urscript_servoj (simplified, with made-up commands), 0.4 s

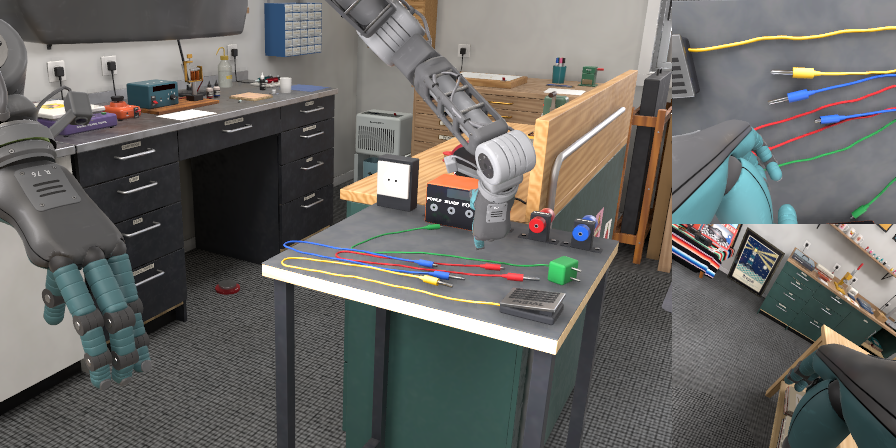R joints -6 88 -29 144 21 -57 76, 359 -289 247, 0 0 -100, 100 0 0, 96, tips 15 -12 123, 21 106 124, 4 106 125, -13 107 122. L joints -12 63 -23 98 34 -96 -21, 219 567 105, -64 72 -26, -24 13 96, 16, tips 17 -25 107, 17 -68 107, 6 -43 74, -10 -40 66. Torso joints 602. Base. Camera 818 -527 508, -62 72 -33, 75 66 1
right: servoj([-0.1007, 1.5439, -0.5144, 2.5096, 0.3743, -0.9922, 1.3346])
right: rq_move(0)
right: set_thumb([0.015, -0.012, 0.123])
right: set_index([0.021, 0.106, 0.124])
right: set_middle([0.004, 0.106, 0.125])
right: set_ring([-0.013, 0.107, 0.122])
left: servoj([-0.2129, 1.0942, -0.3938, 1.7189, 0.5896, -1.6683, -0.3709])
left: rq_move(214)
left: set_thumb([0.017, -0.025, 0.107])
left: set_index([0.017, -0.068, 0.107])
left: set_middle([0.006, -0.043, 0.074])
left: set_ring([-0.010, -0.040, 0.066])
set_torso([0.602])
set_base([0.000, 0.000, 0.0000])

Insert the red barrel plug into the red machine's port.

right: servoj([-0.0995, 1.5462, -0.5131, 2.5115, 0.3769, -0.9926, 1.3354])
left: servoj([-0.3397, 1.0811, -0.2904, 1.7700, 0.5323, -1.6353, 0.2088])
left: rq_move(213)
set_torso([0.601])
set_base([0.000, 0.000, 0.0002])
